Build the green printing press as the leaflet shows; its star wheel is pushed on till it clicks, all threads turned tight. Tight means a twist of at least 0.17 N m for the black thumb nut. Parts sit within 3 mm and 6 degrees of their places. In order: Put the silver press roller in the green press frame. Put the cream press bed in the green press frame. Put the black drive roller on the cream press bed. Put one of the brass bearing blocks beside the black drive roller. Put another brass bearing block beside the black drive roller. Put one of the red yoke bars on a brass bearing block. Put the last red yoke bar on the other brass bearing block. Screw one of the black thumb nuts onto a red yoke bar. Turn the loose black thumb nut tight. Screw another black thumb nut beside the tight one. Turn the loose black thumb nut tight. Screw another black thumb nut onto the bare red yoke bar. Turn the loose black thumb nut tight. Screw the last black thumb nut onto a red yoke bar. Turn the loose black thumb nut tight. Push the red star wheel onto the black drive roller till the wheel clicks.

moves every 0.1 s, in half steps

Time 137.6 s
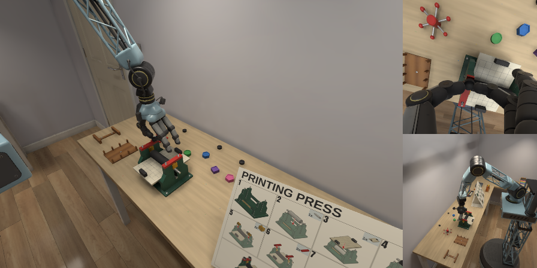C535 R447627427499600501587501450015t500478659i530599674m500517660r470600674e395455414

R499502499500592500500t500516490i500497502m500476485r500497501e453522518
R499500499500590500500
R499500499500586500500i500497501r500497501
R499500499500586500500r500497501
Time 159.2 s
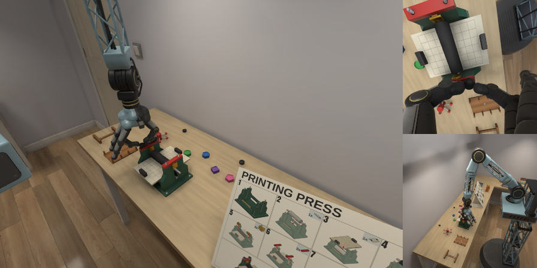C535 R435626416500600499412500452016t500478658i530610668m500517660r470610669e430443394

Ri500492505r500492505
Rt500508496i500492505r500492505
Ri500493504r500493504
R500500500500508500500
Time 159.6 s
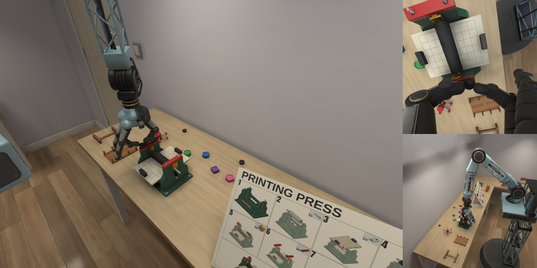C535 R435626416500600499412500452016t500478658i530601674m500517660r470600674e430443394

R500500500500548500500
R501500501500592500500
R501500501500616500500
R501500501500620500500
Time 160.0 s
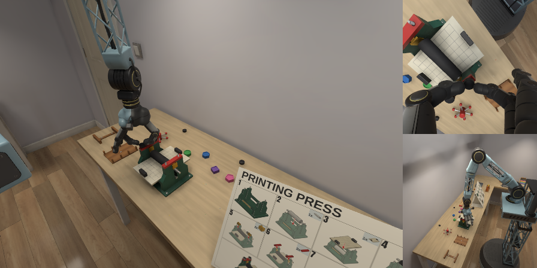C535 R435626416500600499400500507016t500478658i530599675m500517660r470598675e428443395

R501500501500618500500i500498500r500498500
R501500501501618499500e474500514
R501500501501618499500i500498501r500498501
R501500501500624500500i500498501r500498501
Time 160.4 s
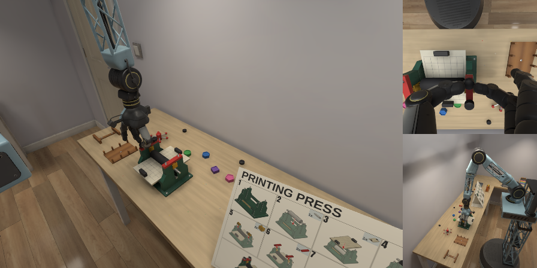C535 R435626417500600500432500573016t500478658i530597675m500517660r470596675e424443398

R500500500500622500500
R500500500500618500500
R500500500500616500500
R500500500500616500500
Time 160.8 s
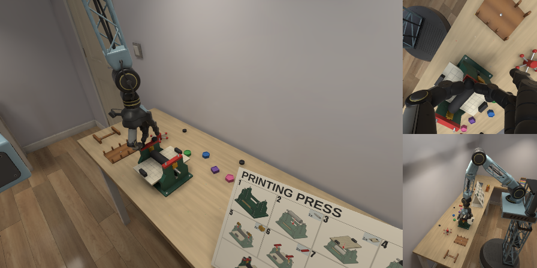C535 R436626416500600500527500596016t500478658i530595676m500517660r470595676e419443400

R500500500500618500500e454506519
R500500500500618500500
R500500500500614500500
R500500500500608500500
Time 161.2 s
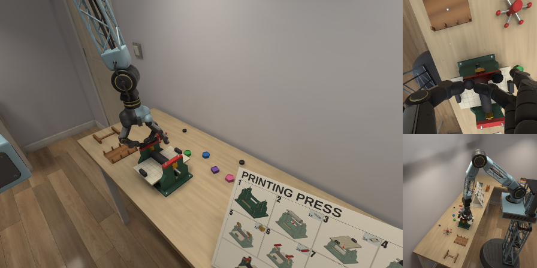C535 R436626416499600500591500541016t500478658i530595676m500517660r470595676e410445404

R500500500499602499500
R499500501499598499500
R499500501499594499500
R500500500500590500500e452514519
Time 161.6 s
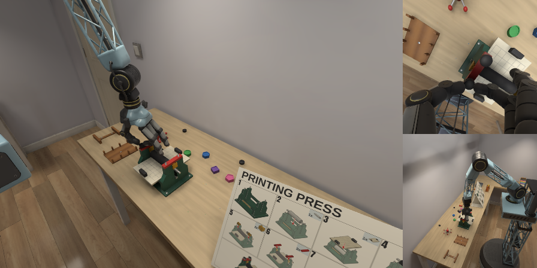C535 R436626416500600500595500468016t500478658i530595676m500517660r470595676e399448408

R500500500500588500500
R499500501500586500500
R499500501499584499500
R499500501499584499500e463514511
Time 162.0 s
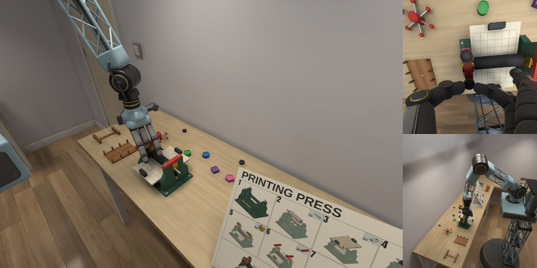C535 R436626416500600500556500417016t500478658i530595676m500518660r470595676e391450411

R499500501500584500500
R499500501500584500500e472512508
R500500500500584500500
R499500501500582500500e473512509
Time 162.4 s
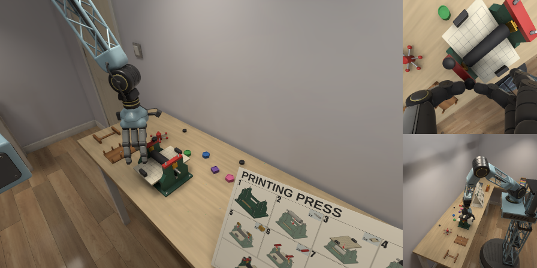C535 R435626416500600500496500400016t500479658i530595676m500518660r470595676e385453413

R499500501500582500500
R499500501500580500500
R499500501500580500500e480510505
R500500503500580500500
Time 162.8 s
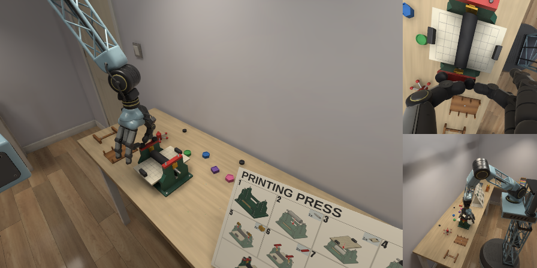C535 R435626416500600500439500421016t500479658i530595676m500518660r470595676e380455414

R500500503500582500500
R500500503500582500500e483510505
R500500503500580500500
R500500503500570500500t500504498m500492497
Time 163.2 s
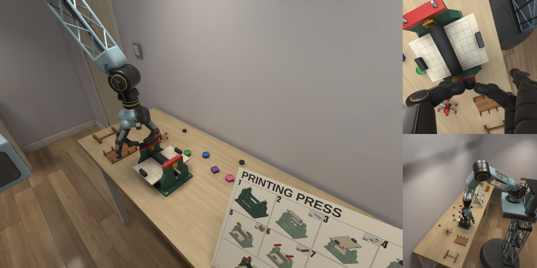C535 R435626416500600500405500470016t500479658i530595676m500518660r470595676e377457415

R500500503500544500500t500501500m500499500
R500500503500520500500t500499500m500501500
Re491506503
Rt500498500m500502500
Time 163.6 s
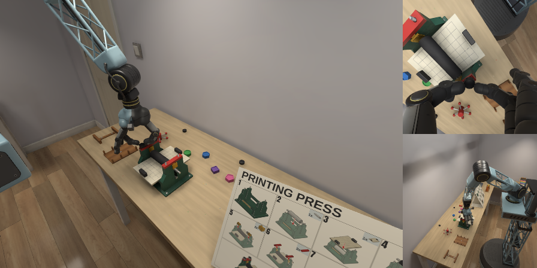C535 R435626417500600500400500492017t500478658i530595676m500518660r470595676e376457416

Rt500497500i500507497m500503500r500507497
Rt500497500i500516491m500504500r500516491
Ri500520488r500522487
Ri500519487r500518488
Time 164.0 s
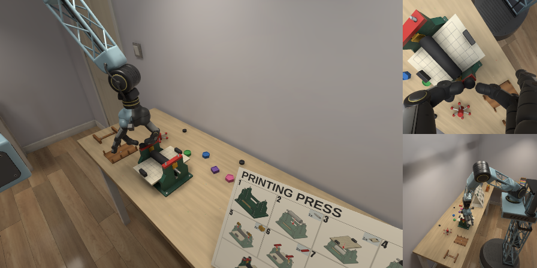C535 R435626417500600500400500491023t500476658i530609669m500522660r470609669e376458416

R500500497i500514490r500514490
Ri500509493r500509493
Ri500505496r500506495
Ri500502498
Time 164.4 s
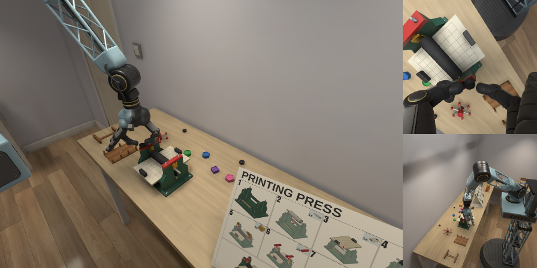C535 R435626416500600500400500491024t500475658i530623659m500523660r470624658e376458416

Ri500502498
R500500500500498500500
R500500500500474500500i500503497r500502498
R501500499500440500500
R501500499500422500500
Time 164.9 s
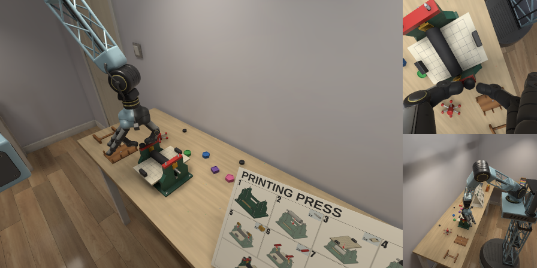C535 R435626416500600500407500463024t500475658i530622659m500523660r470623659e377457415

R501498499500418500500
R500498497500418500500e510494496
R500500497500418500500
R501500499500420500500
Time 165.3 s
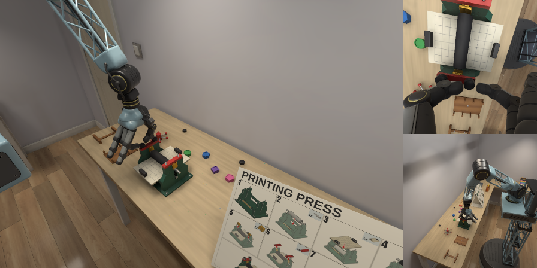C535 R435626416500600500445500416024t500475658i530622659m500523660r470623659e380455414

R503500500500420500500
R501500499500418500500
R500500500500416500500e514492495
R500500500500416500500
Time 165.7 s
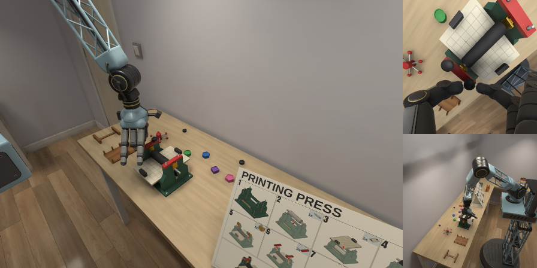C535 R436626416500600500504500400024t500475658i530622659m500523660r470623659e385453413

R500500500500416500500
R503498500500416500500
R501500499500416500500e523490492
R500500500500416500500
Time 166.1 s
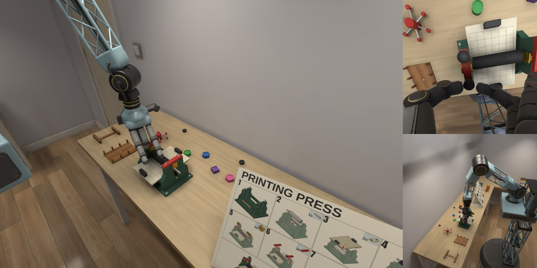C535 R436626416500600500562500421024t500475658i530622659m500523660r470623659e390451412

R500500500500414500500
R503498500500412500500
R503500500500412500500e534488489
R499500501500410500500
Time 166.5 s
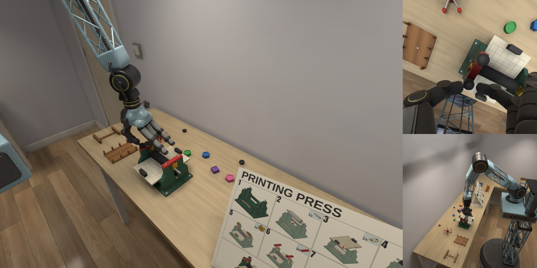C535 R436626416500600500597500476024t500475658i530622659m500523660r470623659e397448409

R499500501500408500500
R500500500499406501500
R501500499499404501500
R499500501501396501500e553488480
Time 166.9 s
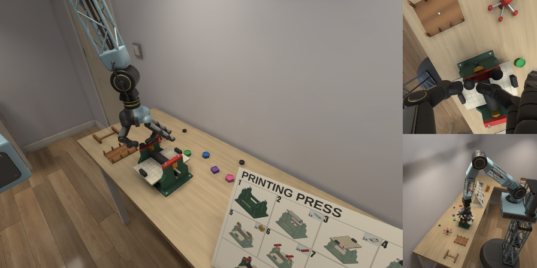C535 R436626416500600500589500545024t500475658i530622659m500523660r470623659e406446406

R500500500501388501500
R500500500500380500500
R499500501500380500500
R499498501500382500500
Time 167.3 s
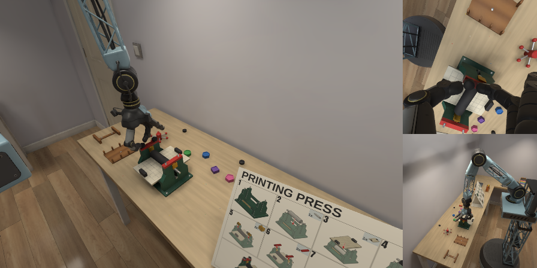C535 R435626417500600500522500598024t500475658i530622659m500523660r470623659e416444401

R500498500499382501500
R499500499499382501500
R499502499500384500500
R499500499500384500500
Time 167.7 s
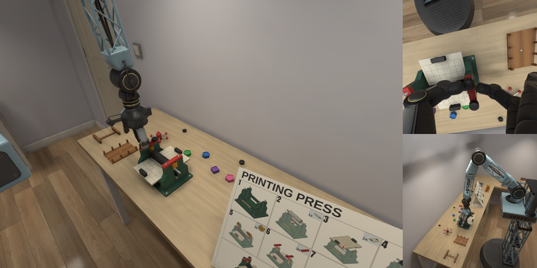C535 R435626416500600500438500579024t500475658i530622659m500523660r470623659e422443399

R500500497500382500500
R499500499500382500500
R499500499500384500500t500501500i500502498m500499500r500502498
R500500497500384500500t500505500m500495500
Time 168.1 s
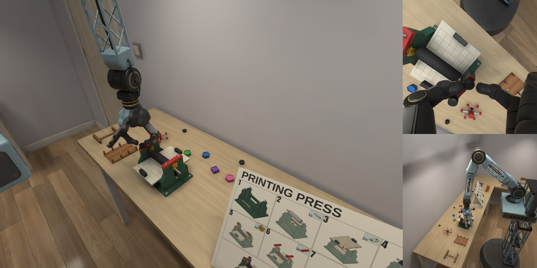C535 R435626416500600500400500502024t500475658i530622660m500522660r470622659e426443397

R500500497499386501500
R501500499499422501500t500505500i500503497m500495500
R500500500500468500500t500500499m500499499
Rt500501498i500502498m500497498r500501499
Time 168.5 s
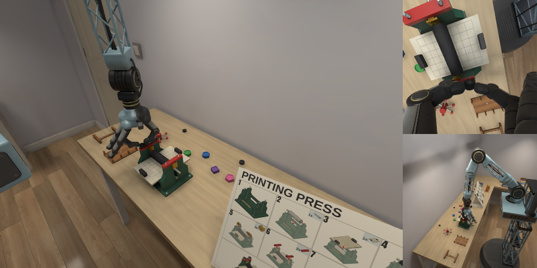C535 R435626416500600500410500456016t500478659i530621660m500518660r470622660e430443395

Rt500503497i500499501m500493496r500498502
Rt500506496i500495504m500490495r500494505
Ri500492506r500492506
Rt500508496i500492506m500489495r500492506
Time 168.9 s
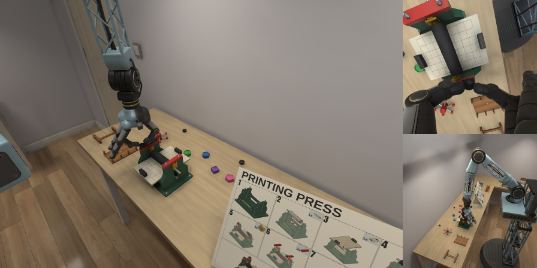C535 R435626416500600500410500457016t500478658i530616664m500517659r470615665e429443395

Ri500492506r500494504
Ri500492505r500498501
Ri500495503
hold
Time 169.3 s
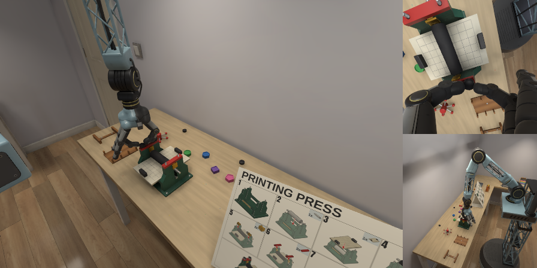C535 R435626416500600500410500457016t500478658i530606671m500517660r470604673e429443395

Ri500496502r500504498
hold
Ri500495503
R500500500500530500500i500495502
